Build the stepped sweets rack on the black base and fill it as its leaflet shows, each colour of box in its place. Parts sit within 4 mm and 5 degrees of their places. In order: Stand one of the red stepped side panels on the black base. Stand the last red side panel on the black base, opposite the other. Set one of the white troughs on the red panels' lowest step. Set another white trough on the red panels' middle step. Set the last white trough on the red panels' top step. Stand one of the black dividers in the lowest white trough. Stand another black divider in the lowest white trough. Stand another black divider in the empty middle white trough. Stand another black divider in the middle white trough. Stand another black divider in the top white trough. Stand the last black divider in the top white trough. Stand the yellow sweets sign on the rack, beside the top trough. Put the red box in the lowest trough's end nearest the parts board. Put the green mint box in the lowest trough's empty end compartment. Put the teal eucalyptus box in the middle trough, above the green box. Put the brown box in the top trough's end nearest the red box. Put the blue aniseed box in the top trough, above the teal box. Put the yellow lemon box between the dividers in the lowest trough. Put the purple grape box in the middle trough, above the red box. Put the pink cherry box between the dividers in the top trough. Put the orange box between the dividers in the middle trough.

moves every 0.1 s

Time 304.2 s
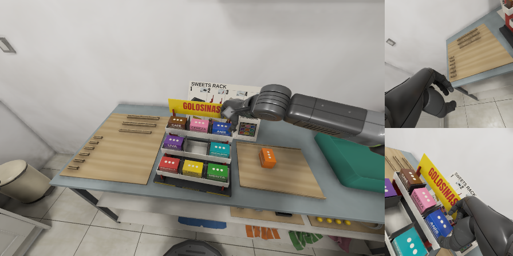C543 R535591354493598518465481592036t515512625i515581625m506543574r490540566l479539560e617552285 L386581279500600500522500402018t513471624i521438625m504438625r490460566l478461560e383570187

R537509498500480500500
R537508498500481500500
R536508498500481500500
R536508499500480501500
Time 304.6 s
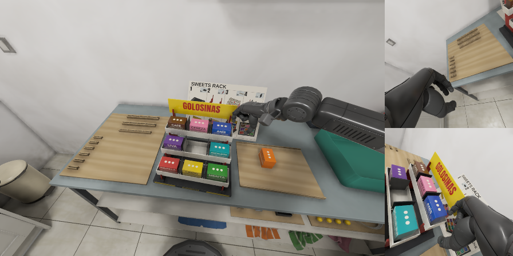C543 R549594353488598515442481579036t515512625i515581625m506543574r490540566l479539560e626554274 L386581279500600500522500402018t513471624i521438625m504438625r490460566l478461560e383570187

R537508499500480501500
R537508499500480500500
R535508498500480500500
R535509498501479500500
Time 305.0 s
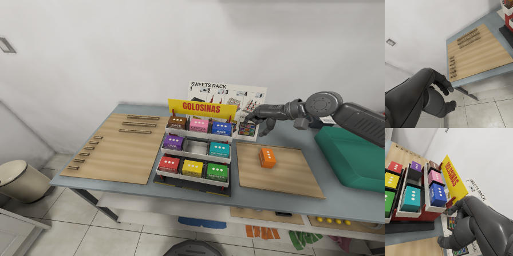C543 R563598352484598511423480561036t515512625i515581625m506543574r490540566l479539560e630559268 L386581279500600500522500402018t513471624i521438625m504438625r490460566l478461560e383570187

R535508498501479500500
R535509498500480500500
R534510498500480500500e496505507
R534513499500480500500e494504510
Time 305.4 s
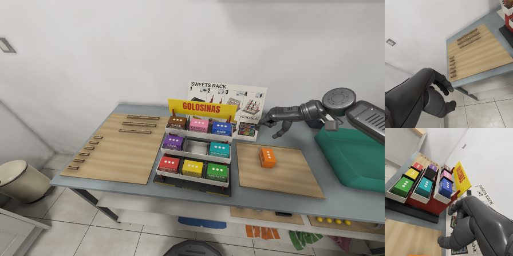C543 R577601351481598507410479538036t515512625i515581625m506543574r490540566l479539560e629562268 L386581279500600500522500402018t513471624i521438625m504438625r490460566l478461560e383569187

R531517499500480500500
R528522499500481500500
R524530499500487500500
R520536500
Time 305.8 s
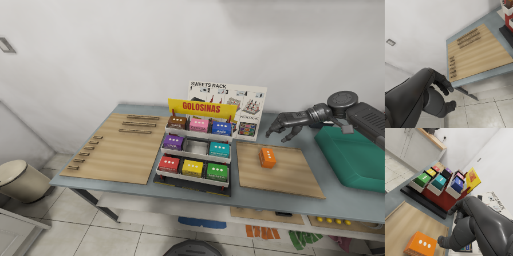C543 R588609350478598503404478515036t515512625i515581625m506543574r490540566l479539560e626566273 L386580279500600500522500402018t513471624i521438625m504438625r490460566l478461560e383569187

R513541500
R507540500
R502536500e496512502
R501529501e496508502
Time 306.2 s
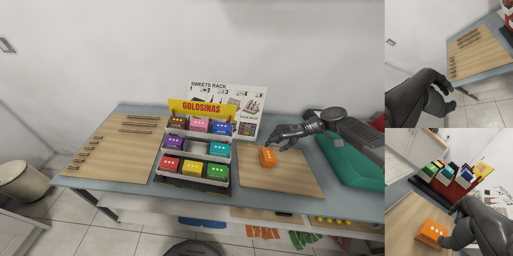C543 R591625350479598503403478514036t515512625i515581625m506543574r490540566l479539560e624572274 L386580279500600500522500402018t513471624i521438625m504438625r490460566l478461560e383569187

R500517501
hold
hold
hold
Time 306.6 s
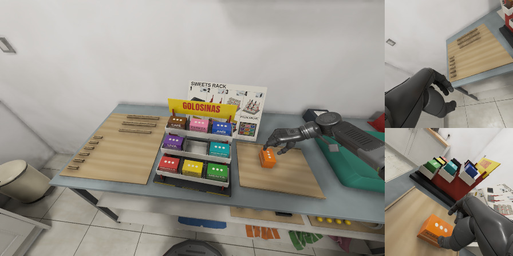C543 R591629350479598503403479515036t515512625i515581625m506543574r490540566l479539560e623573275 L386580279500600500522500402018t513471624i521438625m504438625r490460566l478461560e383569187

R499507501t500498500i500503500
R498515502501500499500
R498522502t500498500
R500521501
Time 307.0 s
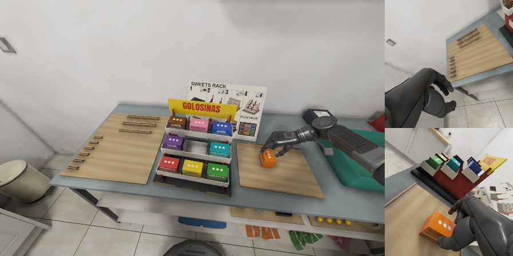C543 R591635350480598504403479514039t515510625i515584625m506543574r490540566l479539560e622575275 L386580279500600500522500402018t513471624i521438625m504438625r490460566l478461560e383569187

R500516500
R500510500
R500504501
hold
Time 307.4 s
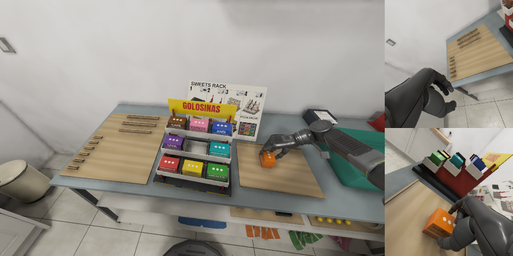C543 R591639350480598504403479514039t515510625i515584625m506543574r490540566l479539560e621577276 L386580279500600500522500402018t513471624i521438625m504438625r490460566l478461560e383569187

hold
Rt500503500i500497500
Rt500505500i500495500
Ri500495500
Rt500504500i500495500
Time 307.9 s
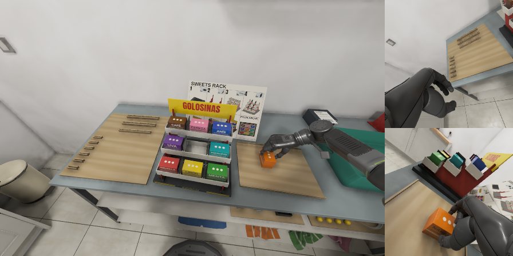C543 R591639350480598504403479514032t515515625i515579625m506543574r490540566l479539560e621577276 L386580279500600500522500402018t513471624i521438625m504438625r490460566l478461560e383569187

Rt500503500i500495500
Rt500503500i500495500
Rt500500499i500499500
Rt500509499i501492499m500500499r500500499l500500499
Rt501517497i502483497m500500497r500500497l500500497
Rt502523496i503477495
R500498501m500500497r500500497l501500497
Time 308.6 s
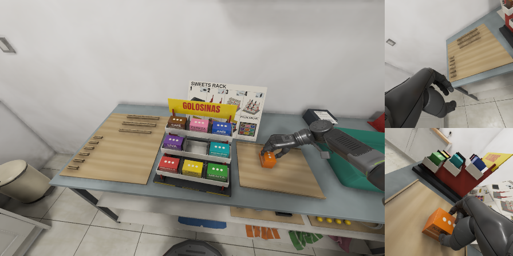C543 R591639350480598504403479514027t515517624i515575625m506543571r490540563l479539557e621577276 L386580279500600500522500402018t513471624i521438625m504438625r490460566l478461560e383569187

R500490501t502524495i503477494m500500497r500500497l501501498
R500480501m500500497l501501498
R501474501m500500497r500500497l500500498
R500475500i502478495m500500497l500500498
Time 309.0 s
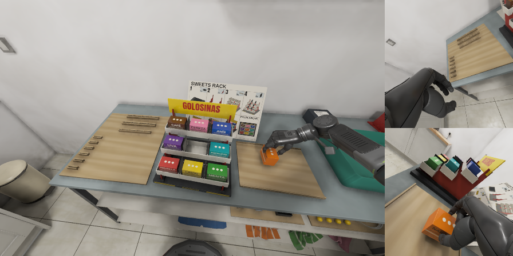C543 R591631350480598504403479514028t515517624i516574625m506544567r490540560l479540554e622575275 L386580279500600500522500402018t513471624i521438625m504438625r490460566l478461560e383569187

R500484500m500500497r500501497l500500498
hold
Rm500501498r500501498l500501498
hold
Rm500501498r499501499
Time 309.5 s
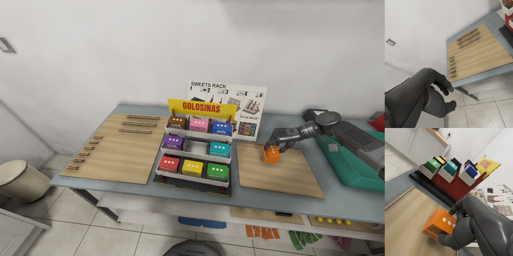C543 R591629350480598504403479514028t515517624i515575625m506544564r490541557l479541551e623573274 L386580279500600500522500402018t513471624i521438625m504438625r490460566l478461560e383569187

R500494498
R499483492e509489491
R496468486r500501499l500501499e515483483
R493456479e518479477
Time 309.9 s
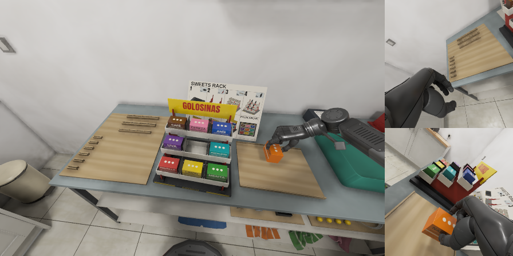C543 R590621346480598504403480514028t515517624i515575625m506545563r490542556l478542551e626570271 L386580279500600500522500402018t513471624i521438625m504438625r490460566l478461560e383569187

R487452478500501500500
R480455481500504500500
R474465487499509501500
R471473492499515501500
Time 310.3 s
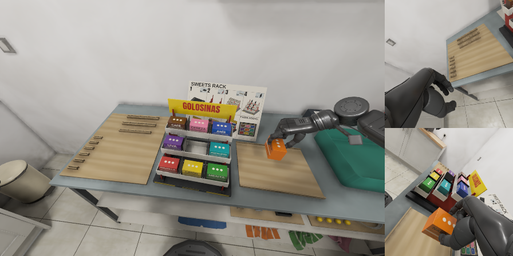C543 R582605340480598505405480522028t515517624i515575625m506545563r490542556l478542551e632564262 L386581279500600500522500402018t513471624i521438625m504438625r490460566l478461560e383569187

R469480496499518500500
R466485498500520500500
R465488500500521500500
R465489501499521500500e501491499
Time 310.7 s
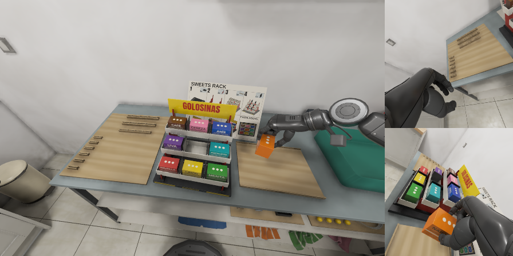C543 R569599339483598510414481547028t515517624i515575625m506545563r490542556l478542551e635561257 L386581279500600500522500402018t513471624i521438625m504438625r490460566l478461560e383569187

R464489502499521501500e500489503
R464490502500520501500
R464490502500520500500
R464490502499521500500
